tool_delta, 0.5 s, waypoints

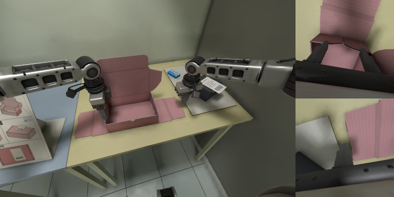R 186 467 415, 0 100 0, -97 0 -22, 0. L -189 424 335, 0 100 0, -22 0 98, 78. Base. Head -10 47. Camera 501, 0 73 68, 100 0 0

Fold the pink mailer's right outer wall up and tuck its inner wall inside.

R500510520499500500500 L501499513503500500501 B500500500 E500500
